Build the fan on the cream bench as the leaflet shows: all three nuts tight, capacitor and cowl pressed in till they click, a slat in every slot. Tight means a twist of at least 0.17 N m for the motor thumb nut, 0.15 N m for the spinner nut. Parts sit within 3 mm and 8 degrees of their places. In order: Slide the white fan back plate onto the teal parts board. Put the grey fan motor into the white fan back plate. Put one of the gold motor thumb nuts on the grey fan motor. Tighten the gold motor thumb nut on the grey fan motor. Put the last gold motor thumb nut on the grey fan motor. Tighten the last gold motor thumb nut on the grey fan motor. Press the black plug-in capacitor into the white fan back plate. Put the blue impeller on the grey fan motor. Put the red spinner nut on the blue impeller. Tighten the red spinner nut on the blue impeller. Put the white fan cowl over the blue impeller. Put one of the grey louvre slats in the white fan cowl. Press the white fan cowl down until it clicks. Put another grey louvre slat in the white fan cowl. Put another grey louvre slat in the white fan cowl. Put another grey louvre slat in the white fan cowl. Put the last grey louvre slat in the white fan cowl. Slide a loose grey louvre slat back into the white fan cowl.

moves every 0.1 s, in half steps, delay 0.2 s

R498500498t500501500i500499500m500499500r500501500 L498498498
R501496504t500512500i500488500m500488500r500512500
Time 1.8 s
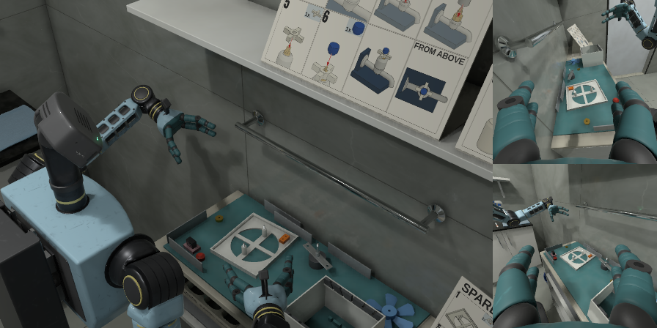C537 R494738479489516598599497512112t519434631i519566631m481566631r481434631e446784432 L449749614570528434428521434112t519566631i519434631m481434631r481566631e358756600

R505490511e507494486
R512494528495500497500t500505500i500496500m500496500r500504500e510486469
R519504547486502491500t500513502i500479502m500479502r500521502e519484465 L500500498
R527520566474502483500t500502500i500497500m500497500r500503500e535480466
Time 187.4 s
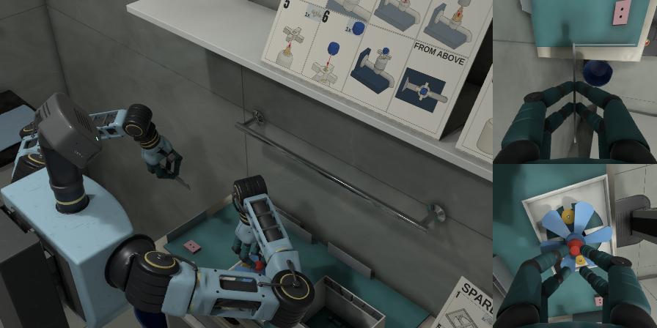C537 R490786537501600499406500467013t519485631i519515631m481514631r481486631e507744464 L430768607524594523431533435000t519506631i519493630m481493631r481507631e344736606

R518506498502626500500i500498500
R512506497502582500500t499502500
Lr500476485
hold
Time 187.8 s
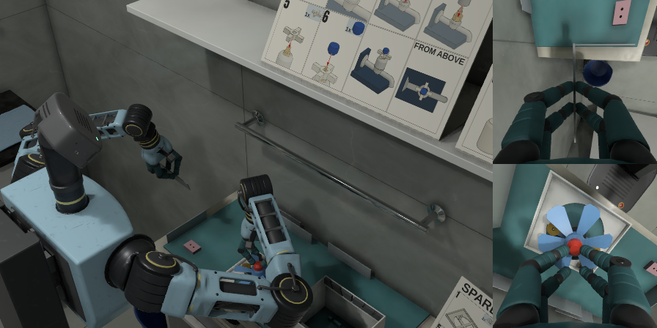C537 R494786537500600499407500536013t519485631i519514631m481514631r481486631e506746463 L430768607524594523431533435000t519506631i519493630m481493631r481507631e344736606

hold
hold
R500496500
R498490500500492500500t500503499
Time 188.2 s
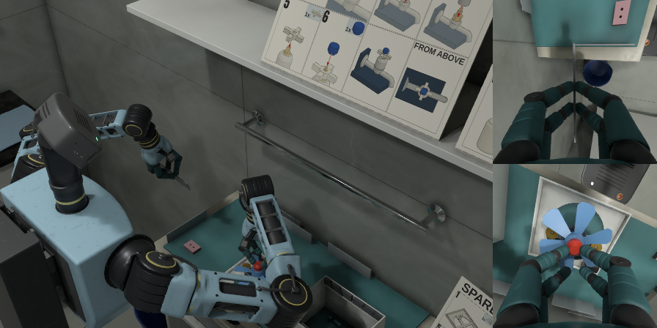C537 R494786537500600499409500542013t518485631i519514631m481514631r481486631e506746463 L430768607524594523431533435000t519506631i519493630m481493631r481506631e344736606

R492490502500454500500
R484492502500408500500t501502499
R477494499502376500500
R474496495502360500500t500499500i500501500
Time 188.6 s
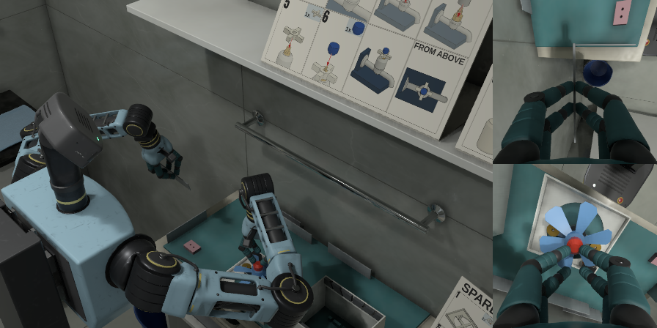C537 R493785538500600499402500522010t518487631i519513631m481514631r481486631e506745464 L430768607524594523431533435000t519506631i519493630m481493631r481506631e344736606

R475498491500356500500
R479500488500354500500
R482500483500352500500t500499500
R485500481500352500500
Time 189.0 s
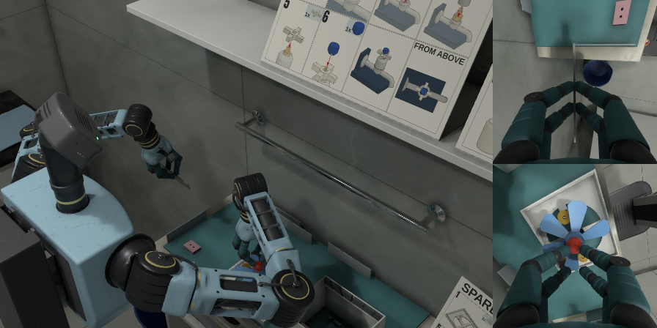C537 R489785537501600500416501445011t518486631i519514631m481514631r481486631e507743464 L430768607524594523431533435000t519506631i519493630m481493631r481506631e344736606

R489498478500352500500
R492498475498352500500
R496500474498354500500
R503500475500354500500
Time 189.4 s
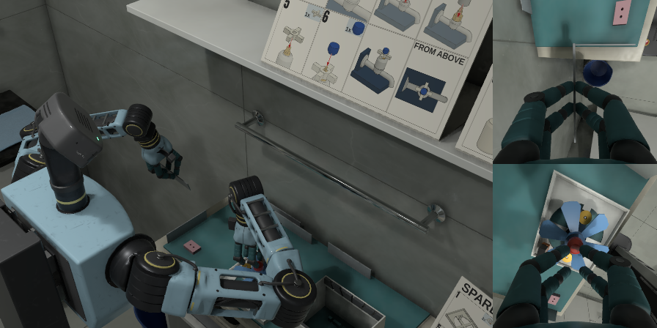C537 R487785534501600500485500401012t518486631i519514631m481514631r481486631e508740461 L430768607524594523431533435000t519506631i519493630m481493631r481506631e344736606

R509498475500354500500
R512498479500352502500
R515500482500352500500
R519500485500352500500
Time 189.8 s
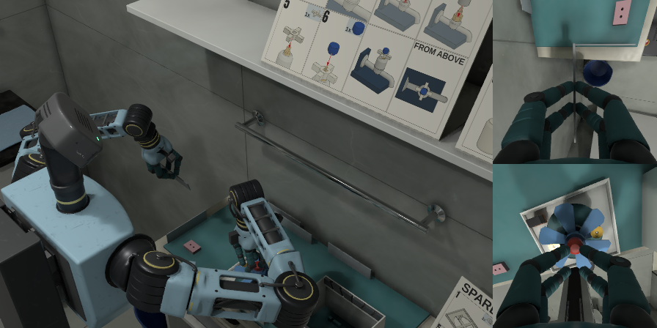C537 R488785530500600500563500422012t518486631i519514631m481514631r481486631e509738457 L430768607524594523431533435000t519506631i519493630m481493631r481506631e344736606

R520500489500352500500
R521500493500352500500
R522500499500352500500
R521500503500360500500
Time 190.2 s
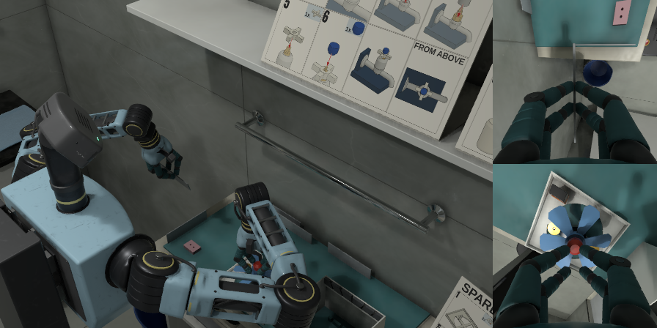C537 R491785528500600500600500495012t518486631i519514631m481514631r481486631e510735454 L430768607524594523431533435000t519506631i519493630m481493631r481506631e344736606

R515506505500400500500
R506514501500452500500
R495514497500524500500e500500500
R486510493500584500500
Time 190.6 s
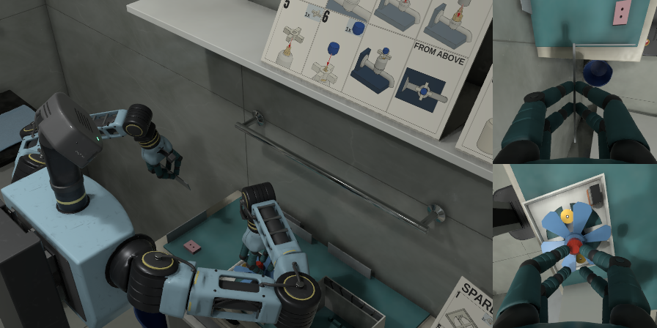C537 R494786529500600500584500554012t518486631i519514631m481514631r481486631e510735454 L430768607524594523431533435000t519506631i519493630m481493631r481506631e344736606

R480508492500624500500t500500501
R476508495500642500500
R475506499498648500500
R476506503498650500500i500499500
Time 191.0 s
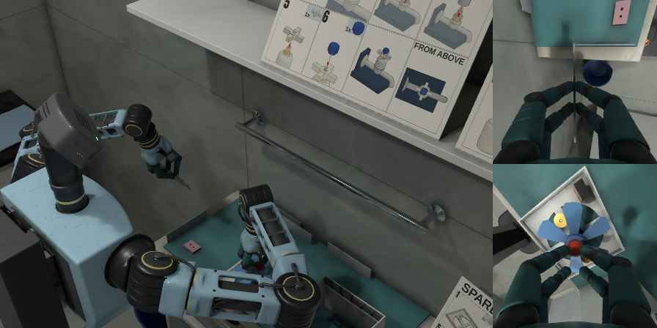C537 R492787528500600501600500502013t518485631i519515631m481514631r481486631e510735453 L430768607524594523431533435000t519506631i519493630m481493631r481506631e344736606

R477506509498650500500
R480506513498650500500
R483506516498650500500
R487506517500650502500t501500500i500498500
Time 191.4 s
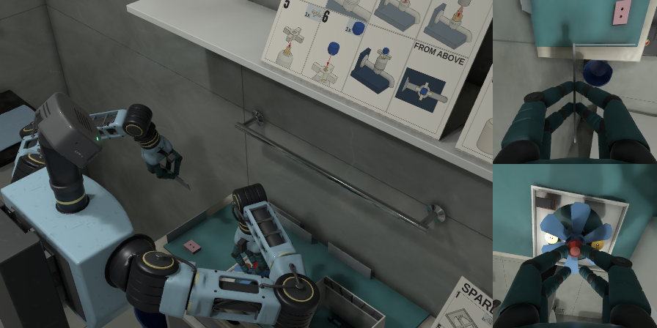C537 R489787530501600501568500427013t518486631i519515631m481514631r481486631e509738456 L430768607524594523431533435000t519506631i519493630m481493631r481506631e344736606

R492506520500650502500
R497506521500650502500
R501506522500650502500i500498500
R506506519500650500500t500501500
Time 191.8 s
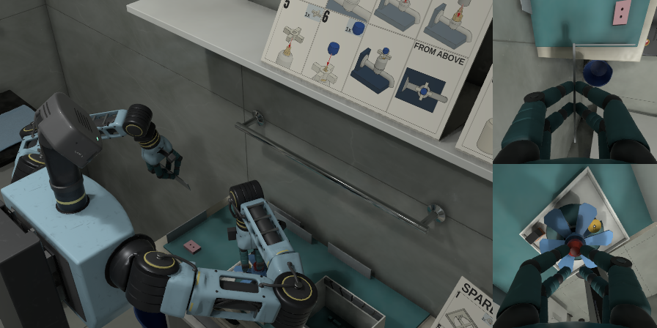C537 R488787533501600500491501400014t519485631i519515631m481514631r481486631e508741460 L430768607524594523431533435000t519506631i519493630m481493631r481506631e344736606

R510506518500650500500
R514506515500650500500t499501500
R517506511500650502500i500497500
R520506508500650502500
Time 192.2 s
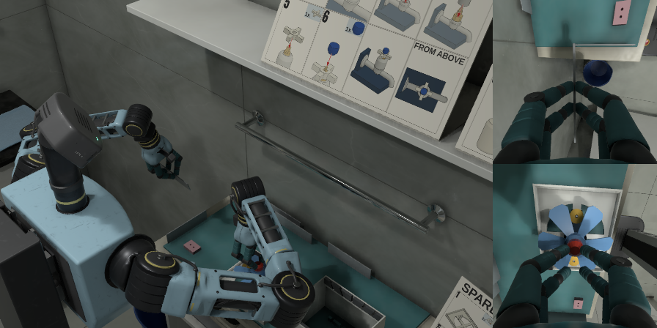C537 R489787536501600500420501440013t519485631i519515631m481514631r481486631e507744463 L430768607524594523431533435000t519506631i519493630m481493631r481506631e344736606

R521506503502650502500
R520506500502644500500
R516506498502604500500t500502499
R508506498500560500500
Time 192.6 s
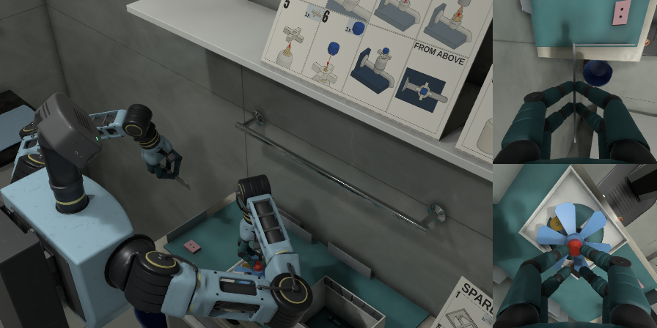C537 R493787537500600500402500518014t518485631i519514631m481514631r481486631e506746464 L430768607524594523431533435000t519506631i519493630m481493631r481506631e344736606

hold
Rt500503500
hold
hold
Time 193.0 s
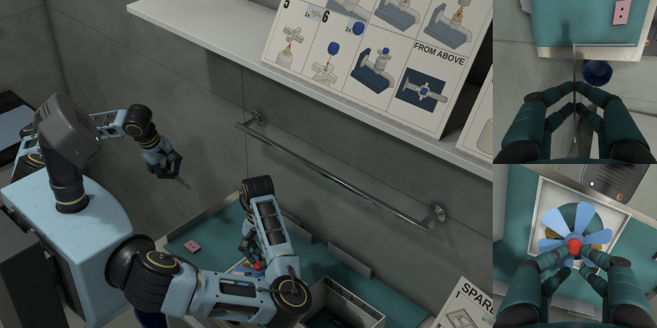C537 R494787537500600499409500542014t518484631i519515631m481514631r481486631e505747464 L430768607524594523431533435000t519506631i519493630m481493631r481506631e344736606

R500496498502500500500e505488497
R498490498502492500500t500504499e510476498
R492488500502454500500e511472502
R484490502500410500500e510472506
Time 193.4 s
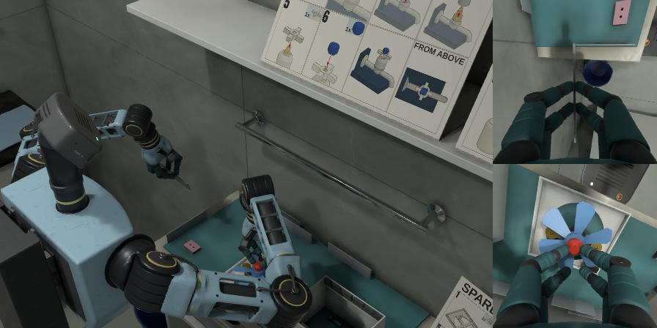C537 R494786537500600499409500541013t518485632i519515632m481514631r481486631e506746463 L430768607524594523431533435000t519506631i519493630m481493631r481506631e344736606

R477494499500376500500
R475498497500360500500t500499500i500501500
R476500493500354500500t500498500
R479498488500354500500
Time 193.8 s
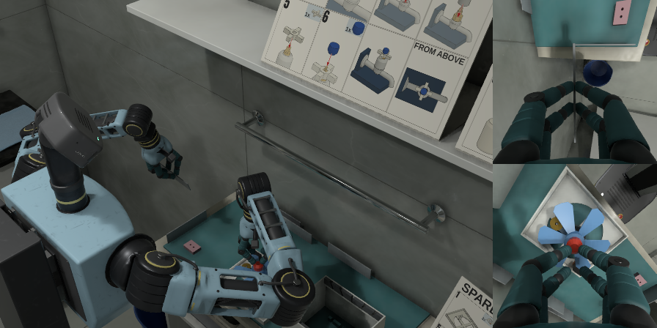C537 R491785537500600499401500483008t518488631i519513631m481514631r481486631e508742464 L430768607524594523431533435000t519506631i519493630m481493631r481506631e344736606

R482500482500354500500i500501500
R485498479500352502500
R489500478500352502500
R495498477500352500500
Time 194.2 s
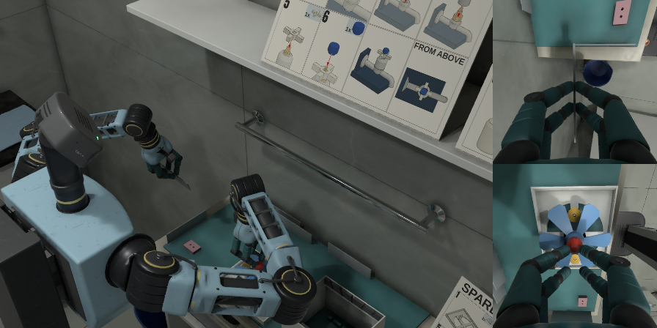C537 R488785535501600500446500416011t518486631i519514631m481514631r481486631e508740462 L430768607524594523431533435000t519506631i519493630m481493631r481506631e344736606

R496500474500352500500
R503500475500354500500
R507500476500354500500
R512500479500354500500
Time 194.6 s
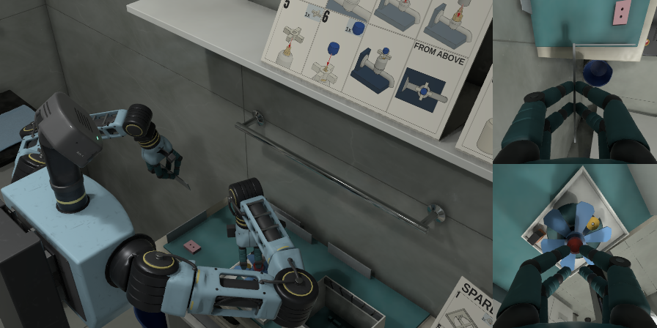C537 R487785532500600500526500404012t518486631i519514631m481514631r481486631e509737459 L430768607524594523431533435000t519506631i519493630m481493631r481506631e344736606

R515498482500352500500
R519498485500352500500
R520498489500352500500
R523500493500352500500
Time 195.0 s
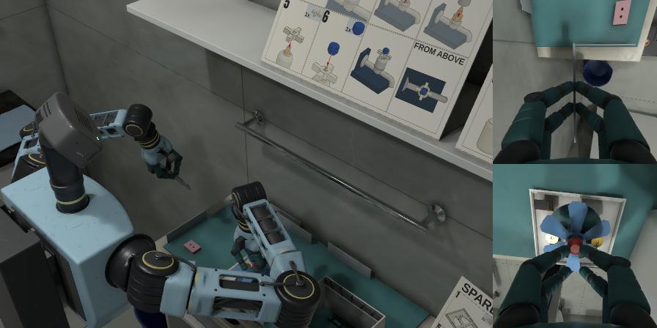C537 R490785529500600500589500455012t518486631i519514631m481514631r481486631e510735455 L430768607524594523431533435000t519506631i519493630m481493631r481506631e344736606

R522500499500352500500
R521500503500360500500
R515508503500400500500
R506516501500452500500
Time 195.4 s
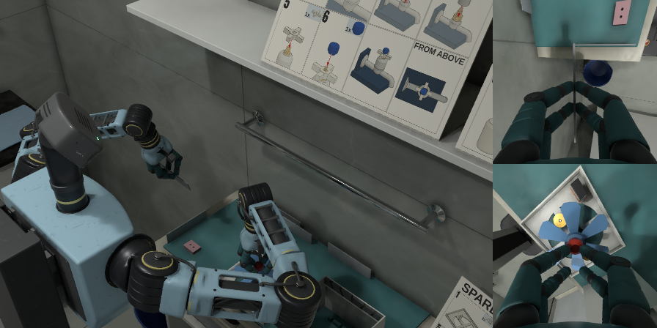C537 R493785529500600500594500535012t518486631i519514631m481514631r481486631e510734454 L430768607524594523431533435000t519506631i519493630m481493631r481506631e344736606

R495516497500524500500
R484510493500584500500
R478508493500624500500t500499501e498506502
R476506495500642500500
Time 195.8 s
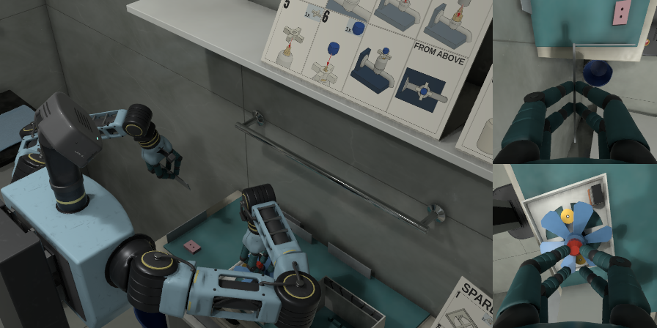C537 R494787529500600501592500539012t518486631i519515631m481514631r481486631e510734454 L430768607524594523431533435000t519506631i519493630m481493631r481506631e344736606

R476506501498648500500
R477506505498650500500
R477506509498650500500t501500500
R480506513498650500500i500499500
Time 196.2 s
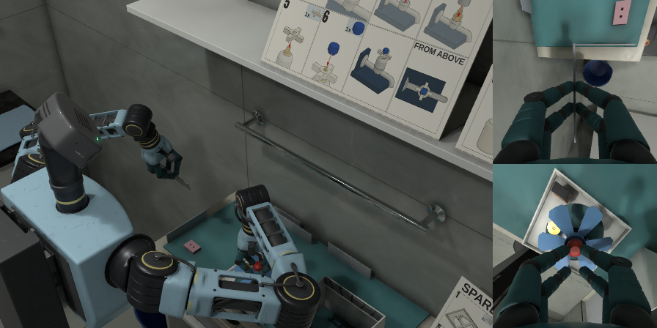C537 R490787529500600501592500461014t518485631i519515631m481514631r481486631e510735455 L430768607524594523431533435000t519506631i519493630m481493631r481506631e344736606

R483506516500650500500t501501500
R488506519500650500500t500501500
R493506522500650502500
R497506521500650502500 Lm500524484r500476484
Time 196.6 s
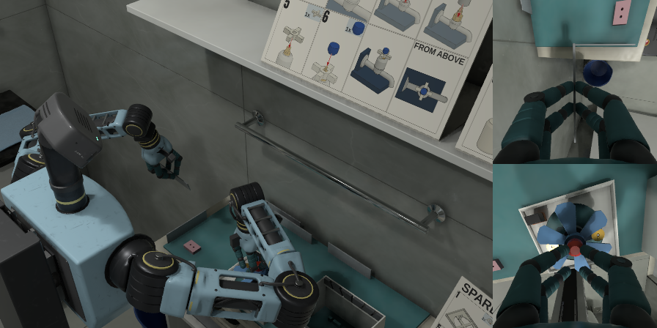C537 R488787531501600500533500405014t519485631i519515631m481514631r481486631e509738458 L430768607524594523431533435000t519506631i519493630m481493631r481506631e344736606

R502506520500650502500i500498500
R506506519500650502500
R510506518500650500500t500501500i500498501
R516506515500650500500
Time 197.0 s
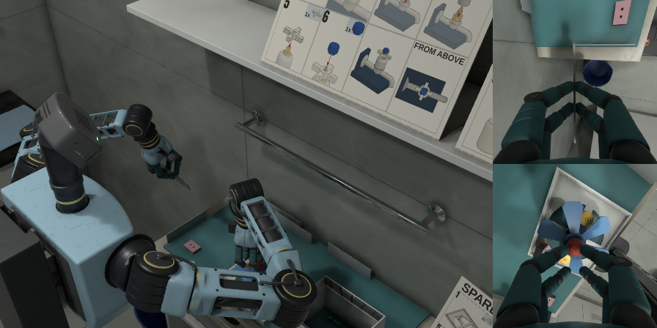C537 R488787535501600500452500412013t519485631i519515631m481514631r481486631e508741462 L430768607524594523431533435000t519506631i519493630m481493630r481506630e344736606

R519506510500650500500
R520506508502650502500t500502500
R521506502502650502500
R522506497502644500500
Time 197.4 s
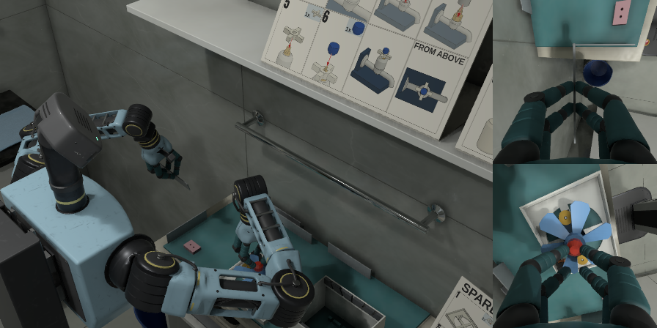C537 R491787537500600499403500477013t519485632i519514631m481514631r481486631e507744464 L430768607524594523431533435000t519506631i519493630m481493630r481506630e344736606

R516506497500604500500t500503499
R507506496500560500500i500499500
hold
hold
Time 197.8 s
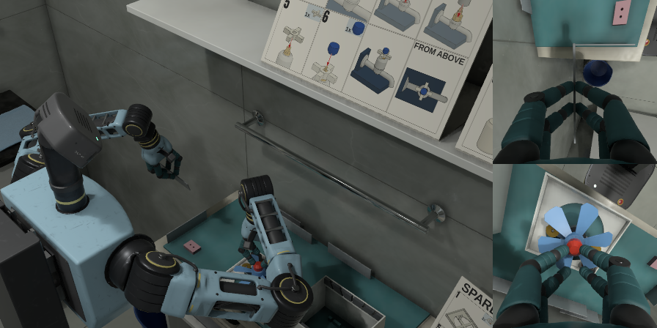C537 R494787537500600499408500539013t519485632i519514632m481514631r481486631e506746463 L430768607524594523431533435000t519506631i519493630m481493630r481506630e344736606

R500506500t499503499
Rt499504499
Ri500499499
R498502500t500504499
R498492500502500500500
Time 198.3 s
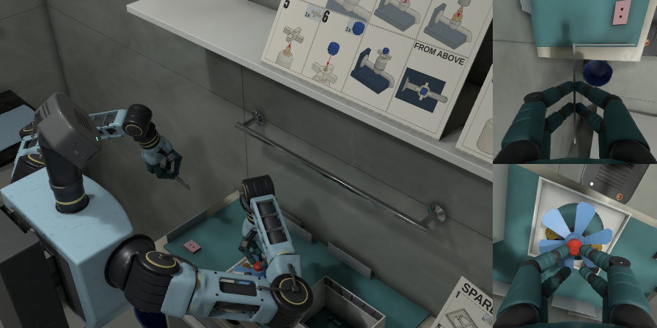C537 R494787537500600499409500542013t518485631i519514631m481514631r481486631e506746463 L430768607524594523431533435000t519506631i519493630m481493630r481506630e344736606

R494488501502474500500
R486490503502430500500
R480494500500390500500i500499500
R477496497500366500500i500500501
R476498493500358500500t501500499
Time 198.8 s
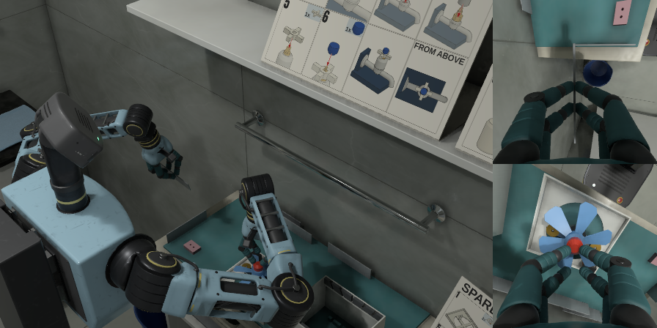C537 R493786537500600500402500522010t518488631i519514631m481514631r481486631e507744464 L430768607524594523431533435000t519506631i519493630m481493630r481506630e344736606

R477498491500354500500t500498500i500501500
R480498486500354500500t500497501
R484500481500352500500
R487500478500352500500
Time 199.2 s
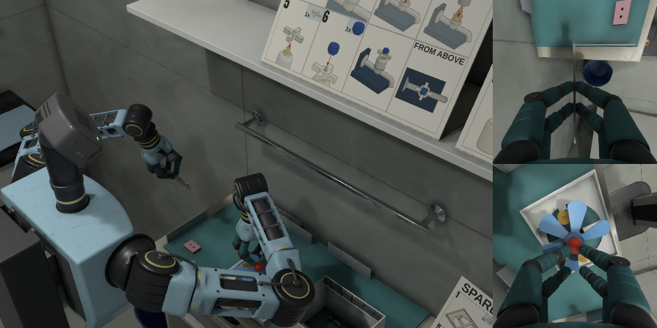C537 R489785537500600499416500445010t519487630i519514631m481514631r481486631e507742463 L430768607524594523431533435000t519506631i519493630m481493630r481506630e344736606

R490500475500352502500
R494500475500354502500
R501498475500354500500
R505498476500354500500
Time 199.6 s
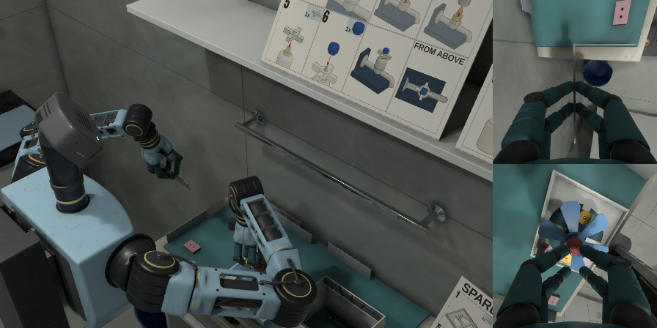C537 R487785533500600500485500401012t518486631i519514631m481514631r481486631e509740460 L430768607524594523431533435000t519506631i519493630m481493630r481506630e344736606

R509498477500352500500
R514500480500352500500
R517500484500352500500
R520500487500352500500
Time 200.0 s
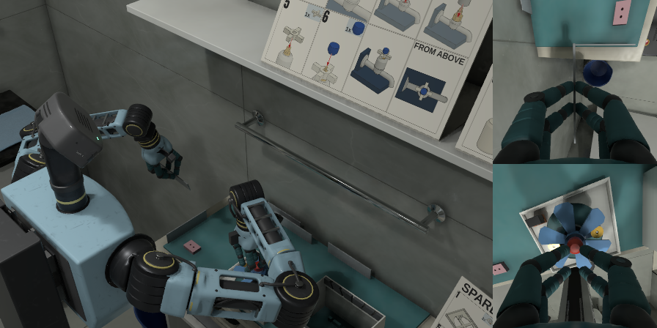C537 R488785530500600500563500422012t518486631i519514631m481514631r481486631e509737456 L430768607524594523431533435000t519506631i519493630m481493630r481506630e344736606

R521500491500352500500e504480489
R522498497500352500500
R523498501500354500500
R519504504500378500500
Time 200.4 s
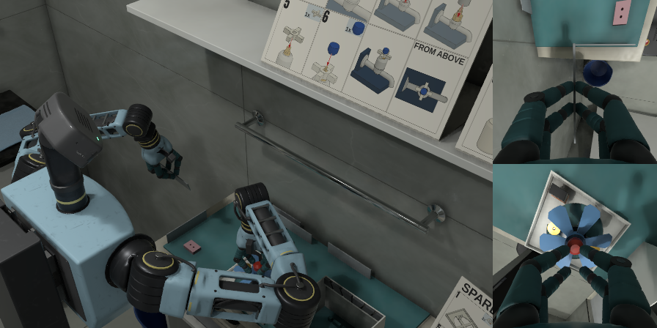C537 R492785528500600500600500495013t518486631i519514631m481514631r481486631e510734454 L430768607524594523431533435000t519506631i519493630m481493630r481506630e344736606

R511512502500422500500
R500516498500486500500
R490512494500552500500
R484508493500600500500
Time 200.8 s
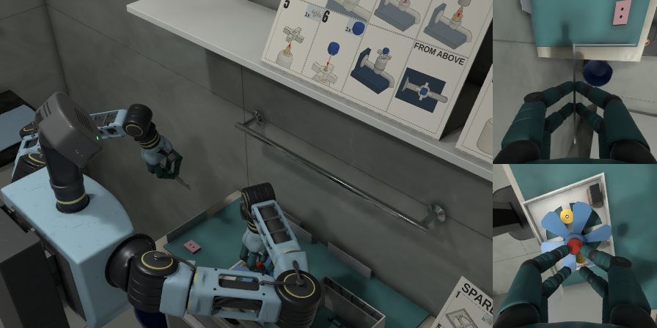C537 R494786529500600500584500554013t518486631i519515631m481514631r481486631e510734454 L430768607524594523431533435000t519506631i519493630m481493630r481506630e344736606

R480508494500626500500
R477506499500636500500
R476506501498640500500i500499501
R479506505498640500500
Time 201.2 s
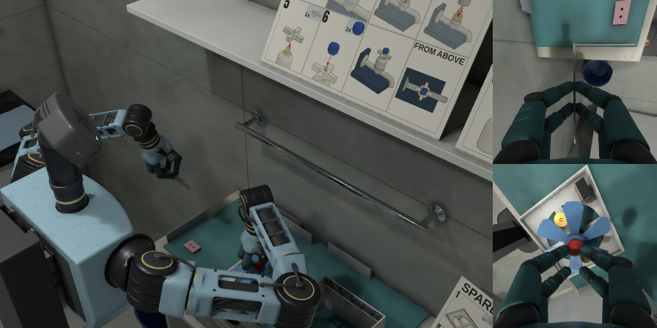C537 R492787528500600501600500506013t518485631i519515631m481514631r481486631e510735454 L430768607524594523431533435000t519506631i519493630m481493630r481506630e344736606

R479506509498640500500
R482506512500640500500
R485506516500640500500t501501500
R488506519500642502500 Li500522487m500524485r500477485
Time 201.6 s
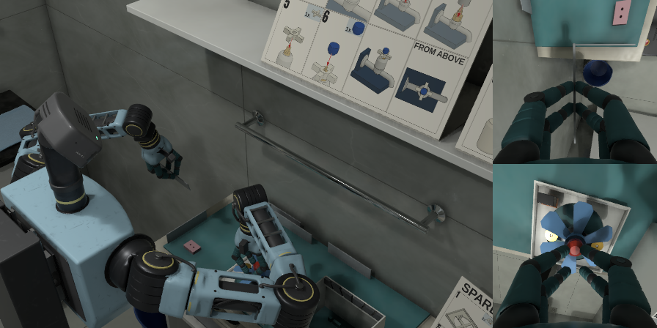C537 R489787529501600500575500434013t518485631i519515631m481514631r481486631e509738456 L430768607524594523431533435000t519506631i519493630m481493630r481506630e344736606

R492506520500642502500e495514526
R497506521500640502500
R500506520500640502500i500498500
R506506519500640502500
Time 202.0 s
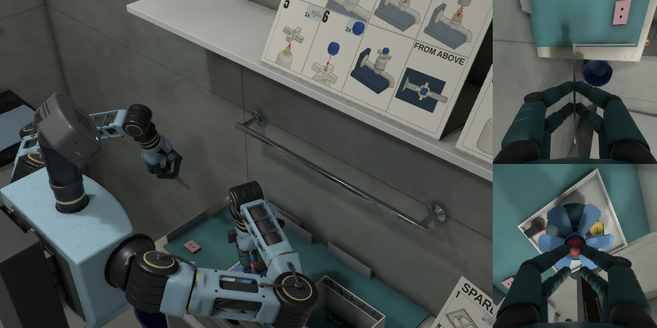C537 R487787533501600500506500400013t519485631i519515631m481514631r481486631e508740460 L430768607524594523431533435000t519506631i519493630m481494630r481507630e344736606

R510506518500640502500t500501500
R514506515500640500500
R515506513500640500500
R514506509500618500500
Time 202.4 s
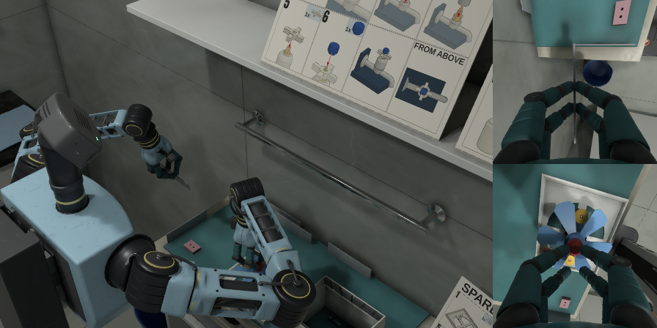C537 R488787536501600500434500425013t519485631i519515631m481514631r481486631e507742463 L430768607524594523431533435000t519506631i519493630m481494630r481507630e344736606

R509506504500576502500t499501500
hold
hold
R500506498502506500500
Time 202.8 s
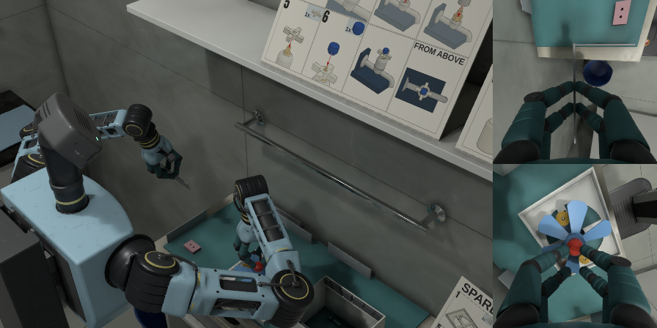C537 R491787537500600499403500474013t518485631i519515631m481514631r481486631e507744464 L430768607524594523431533435000t519506631i519493630m481494630r481507630e344736606

Rt500502499
hold
R498504498t501500499i500500499m500502500r500497500
R498496498t501499500i500501500
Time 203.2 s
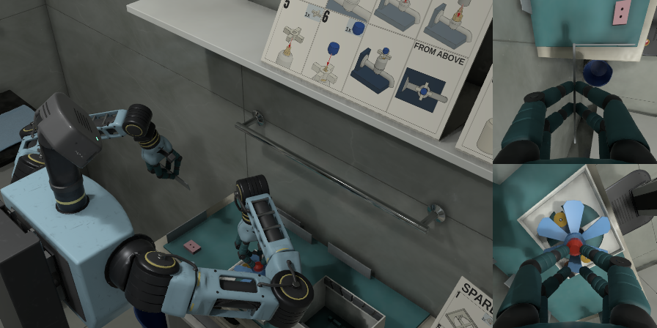C537 R491787537500600499403500477014t518485631i519515631m481514631r481486631e507744464 L430768607524594523431533435000t519506631i519493630m481494630r481507630e344736606

R498490498500494500500
R495488497500468500500
R490490494500440500500
R486494491502418500500i500501500
R486498491500414500500t500499500
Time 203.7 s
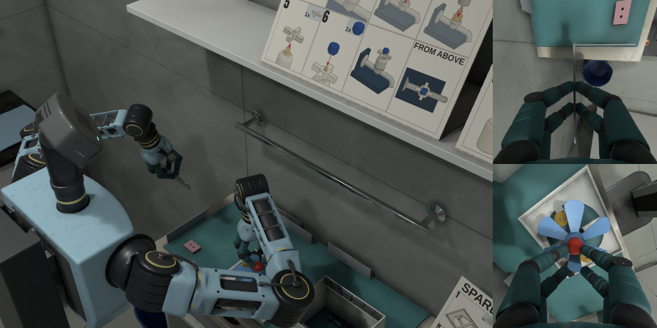C537 R490786537500600499405500468016t519484631i519516631m481516631r481483631e507743464 L430768607524594523431533435000t519506631i519493630m481494630r481507630e344736606

R490500492500436500500
R495500495500464500500
hold
hold
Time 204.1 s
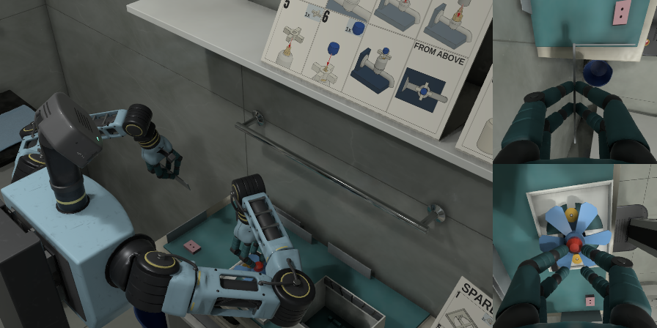C537 R489785536501600500427500432017t519483631i519517631m481516631r481483631e508742463 L430768607524594523431533435000t519506631i519493630m481494630r481507630e344736606

hold
hold
R500508498t500502499i500496499m500496499r500503499
R500516498t500510496i500484493m500484494r500516494
R500528498t500502500i500495499m500496499r500504499
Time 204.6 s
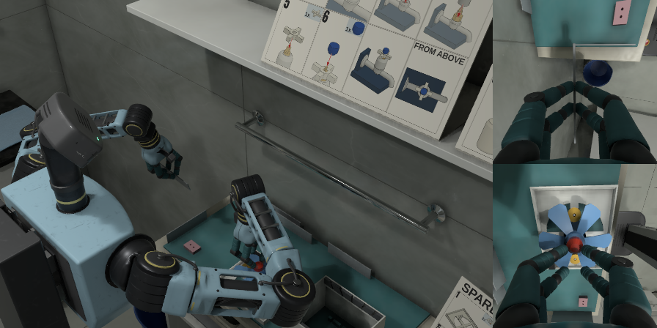C537 R488786536501600500429500430017t519483631i519517631m481516631r481483631e508742463 L430768607524594523431533435000t519506631i519493630m481494630r481507630e344736606

R500534498500502500500t500504499i500493497m500494498r500506498
R502532502500518502500t500502500i500495499m500501500r500500501
R507530503500538502500m500499500r500501500
R509530504501554504500
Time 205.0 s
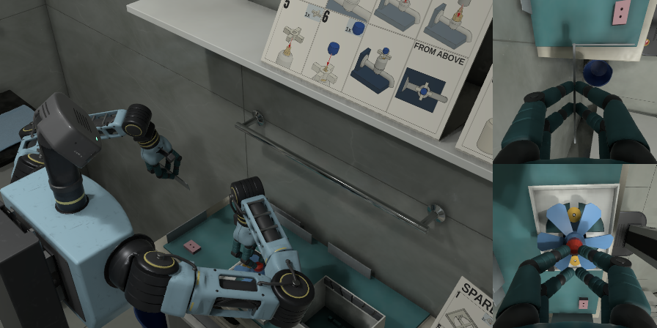C537 R488787536502600500428501430010t519486629i519512629m481508629r481492628e507743463 L429767607525594523431533435000t519506631i519493630m481494630r481507630e344736606

R509528502501560504500 Lr500477487
R511528502503562503500
R511528502503558503500
R508528500503544503500
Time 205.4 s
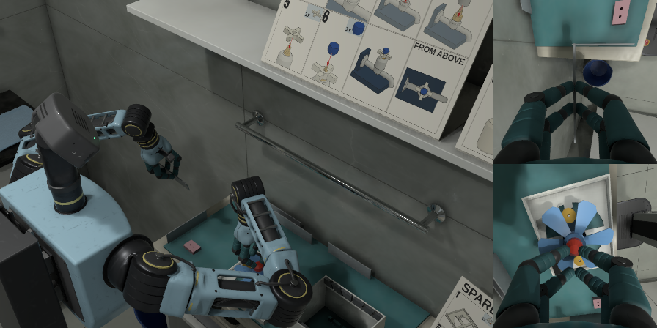C537 R489788537502600499412501453010t519486629i519512629m481508629r481492629e507744464 L429768607525594523431533435000t519506631i519493630m481494630r481507630e344736606

R504528499
hold
hold
hold
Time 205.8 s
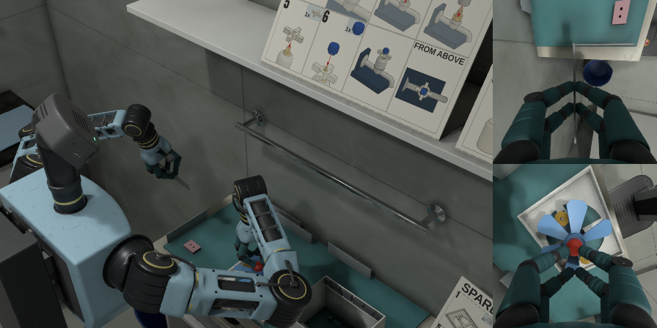C537 R490788538502600499404501473010t518486629i519512629m481507629r481492629e506745465 L429768607525594523431533435000t519506631i519493630m481494630r481507630e344736606

hold
R503528497503520503500
R506528499503538503500
R510528498503552503500
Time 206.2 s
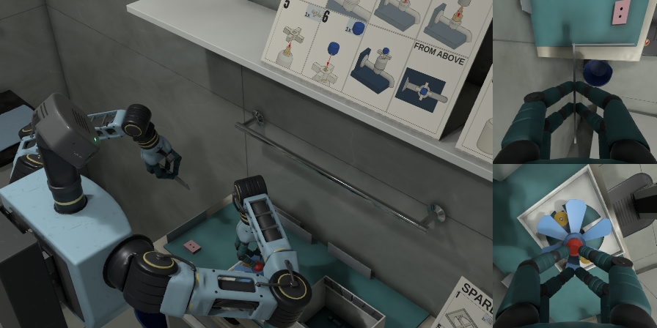C537 R491788538502600499403501476011t518486629i519512629m481507629r481492629e506745465 L429768607525594523431533435000t519506631i519493630m481494630r481507630e344736606

R510528498503556503500
R509528496503558503500
R509528496502556502500
R507528496502542502500
